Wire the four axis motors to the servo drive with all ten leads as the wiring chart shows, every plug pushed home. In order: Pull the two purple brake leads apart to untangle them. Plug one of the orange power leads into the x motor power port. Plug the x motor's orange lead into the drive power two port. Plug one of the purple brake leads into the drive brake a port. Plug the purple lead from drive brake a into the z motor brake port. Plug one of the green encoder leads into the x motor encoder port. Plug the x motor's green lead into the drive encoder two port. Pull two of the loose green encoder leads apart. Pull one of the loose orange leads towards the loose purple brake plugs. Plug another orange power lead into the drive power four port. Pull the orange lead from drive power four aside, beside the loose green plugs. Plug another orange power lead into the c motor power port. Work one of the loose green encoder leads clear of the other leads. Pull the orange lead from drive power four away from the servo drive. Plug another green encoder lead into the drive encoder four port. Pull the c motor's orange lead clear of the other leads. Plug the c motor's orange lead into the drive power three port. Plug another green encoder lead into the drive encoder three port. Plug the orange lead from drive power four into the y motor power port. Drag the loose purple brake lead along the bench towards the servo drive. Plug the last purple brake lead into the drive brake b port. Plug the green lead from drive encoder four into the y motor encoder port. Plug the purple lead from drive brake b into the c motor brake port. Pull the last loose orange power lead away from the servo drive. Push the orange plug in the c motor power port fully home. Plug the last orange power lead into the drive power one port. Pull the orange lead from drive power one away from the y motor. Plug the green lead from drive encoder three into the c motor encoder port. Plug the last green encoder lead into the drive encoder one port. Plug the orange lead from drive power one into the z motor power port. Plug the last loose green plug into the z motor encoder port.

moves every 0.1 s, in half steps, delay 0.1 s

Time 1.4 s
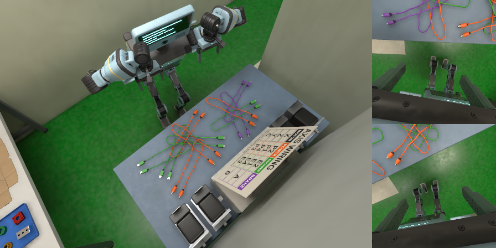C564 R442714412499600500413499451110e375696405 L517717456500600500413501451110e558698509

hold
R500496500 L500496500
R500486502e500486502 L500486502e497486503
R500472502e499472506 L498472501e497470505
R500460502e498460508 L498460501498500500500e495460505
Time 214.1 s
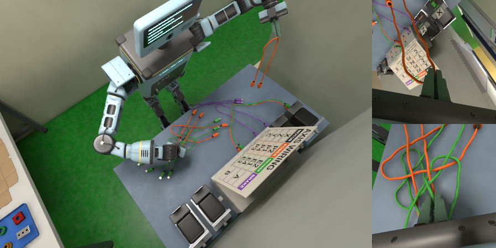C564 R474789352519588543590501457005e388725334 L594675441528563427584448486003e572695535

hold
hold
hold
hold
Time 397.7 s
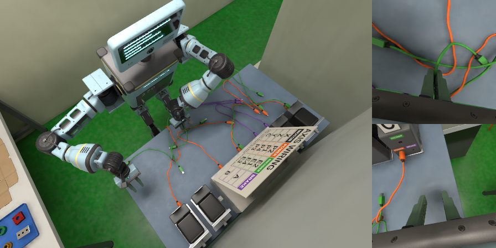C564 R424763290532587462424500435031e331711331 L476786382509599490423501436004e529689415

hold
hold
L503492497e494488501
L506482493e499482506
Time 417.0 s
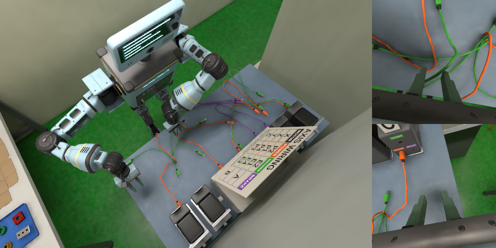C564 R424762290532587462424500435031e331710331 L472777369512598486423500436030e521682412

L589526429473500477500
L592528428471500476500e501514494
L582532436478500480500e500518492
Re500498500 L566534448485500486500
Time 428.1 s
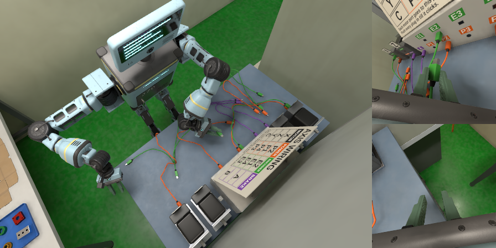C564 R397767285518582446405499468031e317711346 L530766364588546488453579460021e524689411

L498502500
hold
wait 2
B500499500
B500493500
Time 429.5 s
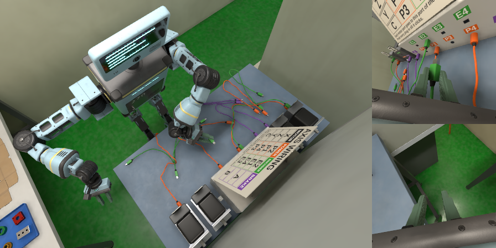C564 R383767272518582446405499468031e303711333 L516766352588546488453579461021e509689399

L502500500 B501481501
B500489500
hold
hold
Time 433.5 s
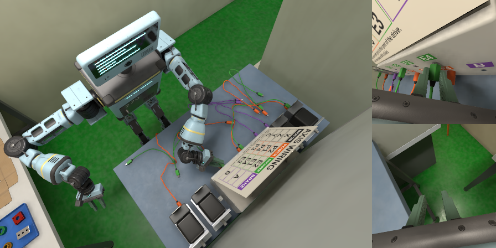C564 R376767266518582446405499467031e297710327 L530776321588546489454579461021e504711390

L512500486
hold
hold
hold
R511500505502490500500 L508500492
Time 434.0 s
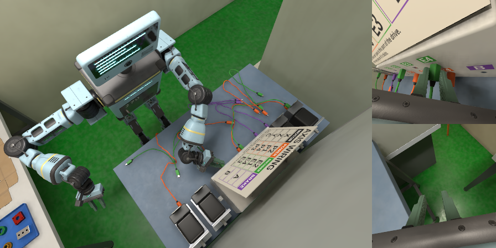C564 R376767266518582446405499468031e297710327 L531776321588546489454579460021e504712390

R525498516502478500500 L506500493499504498510
R540496530504464501500 L503500497
R553494544505450503500 L497502503
R561490554505440503500
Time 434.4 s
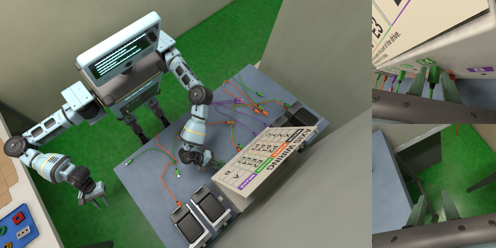C564 R383766271528583452414500449031e297710327 L531776320588545487454579461031e504711390

R564488559503436503500 L495496503
R564490559503438503500 L483490502
R562492558505436505500 L466482506500500502500
R560492558505436505500 L450470512498498508500
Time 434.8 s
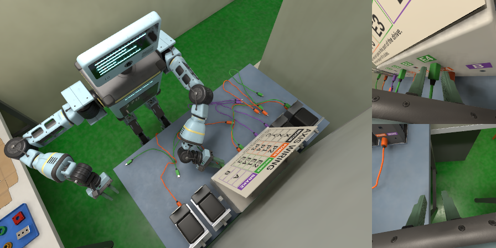C564 R395764282542585469442500419031e299710324 L529775321588545487454579461031e504711390

R558490558503436505500 L442460519497494514500e501460502
R557488559501436506500 L442452525493490521500
R557488559501436506500 L445448530490486531500
R557490559501436506500 L453446532487484536500
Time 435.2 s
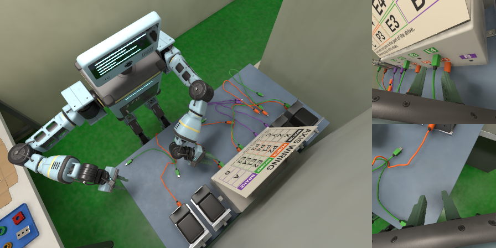C564 R408762295548588494487500401031e306710317 L517767325584553488448573456031e505703391

R556492559501438506495e561492453 L460448536485484535500
R551494560499438506500e569492455 L477460550484484533500e548470547
R547494559497436505500 L498474565482484531500
R540506565499436504500 L521486581480484530500
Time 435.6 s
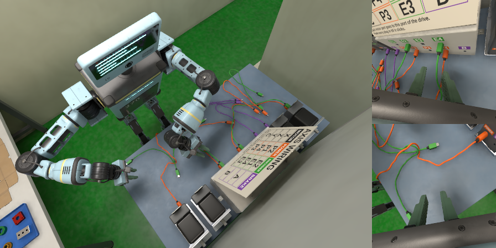C564 R421760310539590518540500408026e324710304 L509755335567573490437550441031e518694403

R531518567499436504500 L541500593481486528500
R522528569498436501500 L550504599479486526500e579508622
R517530572498436500500 L550504599478486523500e570510635
R513532573500438502500 L550504599478484521500e556514640
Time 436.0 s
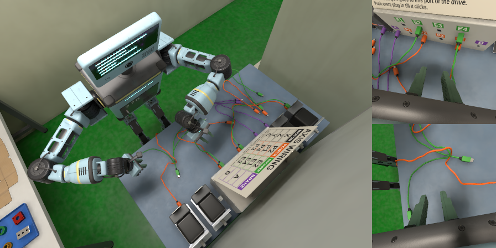C564 R427764325525591532579500438026e338712299 L517755355553583483436526428031e535696430

R514532569498438501500 L550504597481482520500e542518640
R514532567498436500500 L555506596484478517500e525518632
R516532568498436500500e585512490 L559510597491474512500e515518623
R514532567498438501500e590512493 L563512596495470511500e503518614
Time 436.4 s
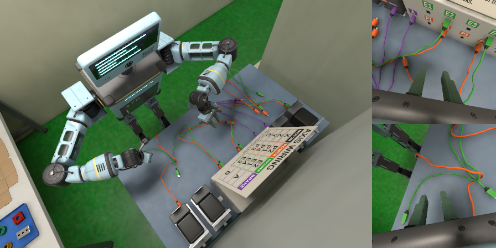C564 R430770339509592539597500476026e350714296 L527755374544587478443509418031e541699453

R514532567498438501500e595518501 L565512594498468510500e496518606
R514534567500436500500e596522505 L561512593498468508500e488520598
R517532564499438498500e596516511 L555510586498470508500e482516588
R516532562498440500500 L542508564499478506500
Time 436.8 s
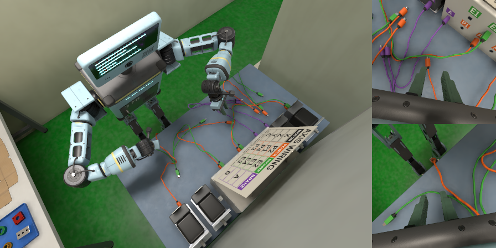C564 R433777353490592538597500525026e370718296 L541758395542589485463502407031e540703476

R515528555498444500500 L527504540499486504500
R510522542500458500500 L514504520
R506512526500474500500
R503506513500488498500
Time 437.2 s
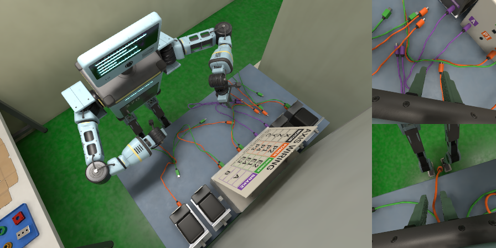C564 R436783365476592530579501561026e389722300 L547759405540591489474500403031e537705487

hold
R500500500500500500500
hold
hold
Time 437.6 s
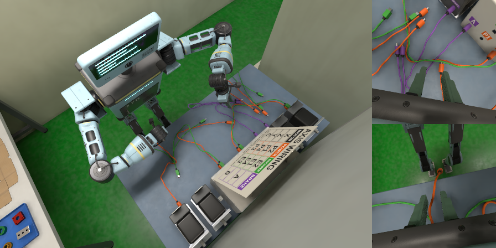C564 R436784367475592529576500565026e391723301 L547759405541591489474500403031e537705487

R498504500498504500500
R496510499498510500500
R494518501499516498500
R491524502499522498500 L500500500500498500500
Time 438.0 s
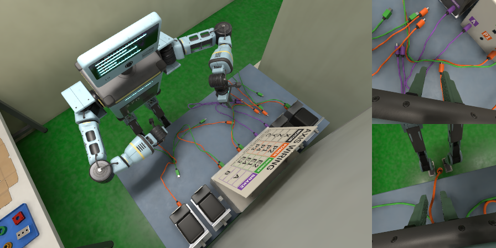C564 R436786367477593529579501561026e390724301 L547759405541591489474500403031e537705487

R492528500496524499500
R492530500496524499500
R493532502499518498500
R496532501499512498500
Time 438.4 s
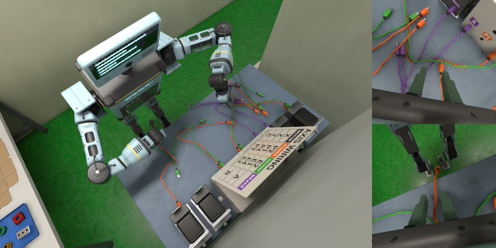C564 R434791367482594530587501548026e386726300 L547759405541591490475500403031e537705487

R498528501e498508501
R498522500
R500514500500500500500 L500500500
R500508500
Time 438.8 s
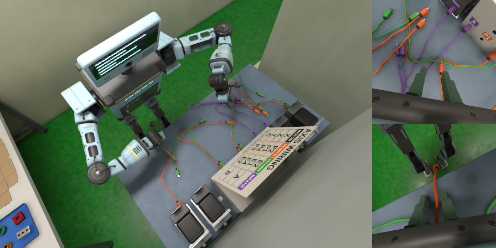C564 R433797367485594530590500544026e385729300 L547759405541591490475500403031e537705487

hold
hold
R500500500500500500474
hold
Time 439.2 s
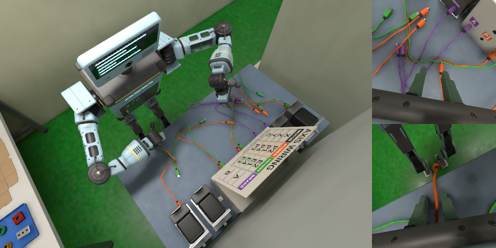C564 R433798367485594531590500544026e385730301 L547759405541591490475500403031e537705487

hold
hold
hold
hold
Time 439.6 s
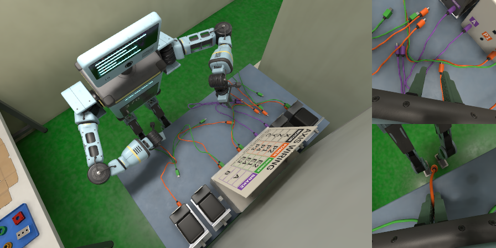C564 R433798367485594531590500544004e385730301 L547759405541591490475500403031e537705487

hold
hold
hold
hold
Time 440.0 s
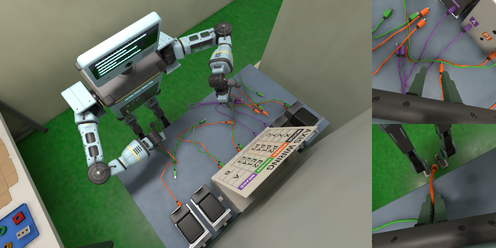C564 R433798367485594531590500544004e385730301 L547759405541591490475500403031e537705487

hold
hold
hold
hold
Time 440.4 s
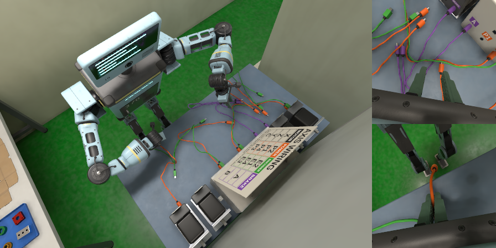C564 R433798367485594531590500544004e385730301 L547759405541591490475500403031e537705487

hold
hold
hold
hold
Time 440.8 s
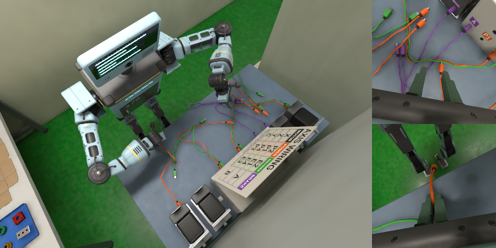C564 R433798367485594531590500544004e385730301 L547759405541591490475500403031e537705487

R500490500
R500478502498500500500
R500460502494500499500
R500446502493500496500
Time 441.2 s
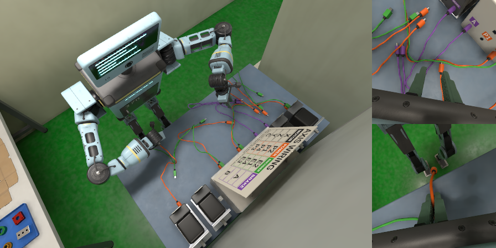C564 R433796367485594530590500543004e385728300 L547759405541591490475500403031e537705487

R501438502493500496500
R501436502494502499500
R504434501494508499500
R508434500495514497500e505452497
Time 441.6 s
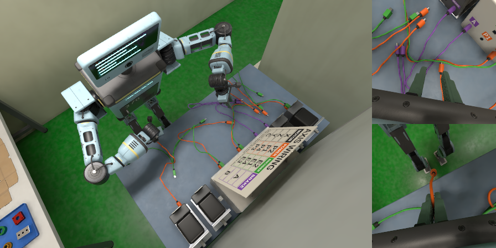C564 R433783368488596525590500543004e386721299 L547759405541591490475500403031e537705487

R511434499494518499500
R515434498496522499500
R517440498496526499500
R520446495496532499500
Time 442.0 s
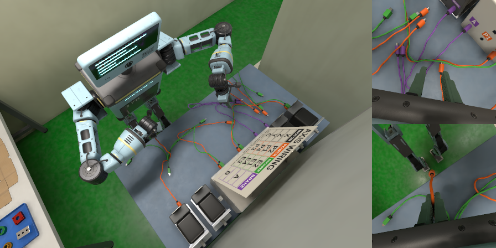C564 R436767367493597522596500528004e387709299 L547759405541591490475500403031e537705487

R527460492496542499500
R531474489496550499500
R536484486498558501500e505480503
R539490485498562500500e503478503
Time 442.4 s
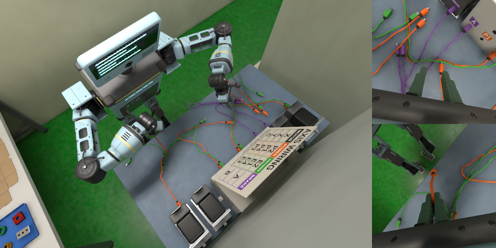C564 R442759365501598520600500494004e388704299 L547759405541591490475500403031e537705487

R539492485498564500500
R539492485498564500500
R539492485498564501500
R539494483498564501500
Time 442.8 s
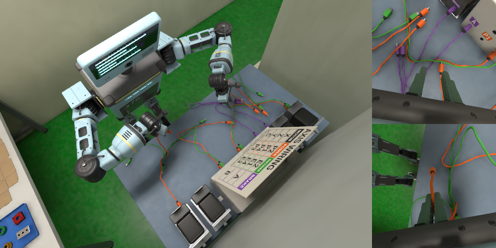C564 R451757362509598516586500448004e390701300 L547759405541591490475500403031e537705487

R539494483498564501500e518484509
R540496481500564500500e518480511
R538500479500564500500
R539504477500564502500
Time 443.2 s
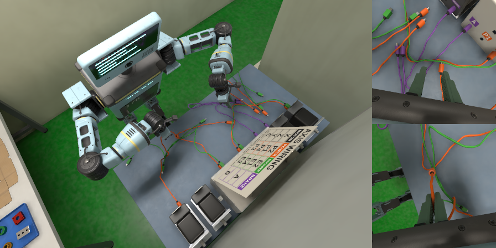C564 R460757358514599509551501414004e394697302 L547759405541591490475500403031e537705487

R539506475498564501500
R539506475498564501500
R537506476500564502500
R537506476501564502500e527494515
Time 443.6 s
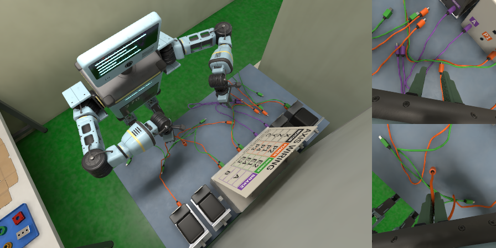C564 R468758353515599501505500400004e400697305 L547759405541591490475500403031e537705486

R537508476500564502500e531492518
R536506478500562502500e529494517
R531504481500554500500
R525504483500542500500
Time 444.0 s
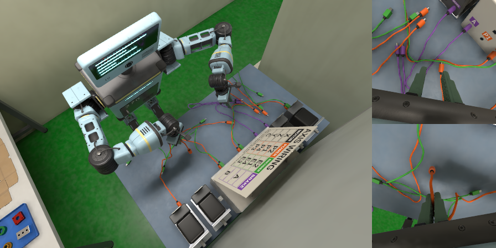C564 R476759348512599494458500409004e406696309 L547759405541591490475500403031e537705487

R513506491500526500500
R502506499500510500500
R495516505500504500500
R489528510
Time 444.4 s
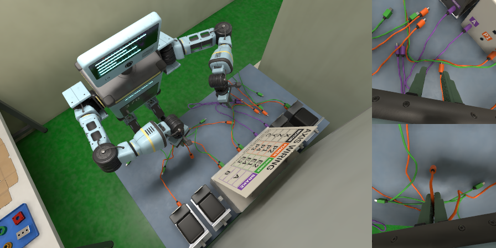C564 R478761346511599492444500417004e407697309 L547759405541591490475500403031e537705487

R486540513500504500500
R485546513
R482546516500504500500
R479546518e500516498
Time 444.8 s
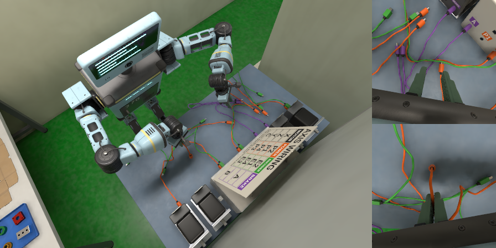C564 R476769348511599492442500419004e407701309 L547759405541591490475500403031e537705487

R477546519498504500500
R476542521499504498500
R476540521499504498500
R475542519
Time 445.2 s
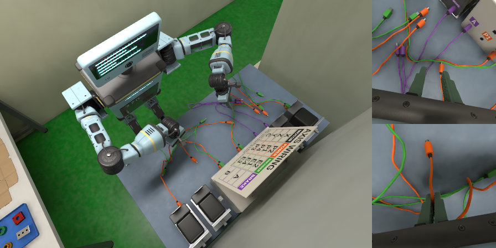C564 R471778353512599491440500420004e408705309 L547759405541591490475500403031e537705487

R474542520499504498500
R479536519
R484528515
R490516508500502500500
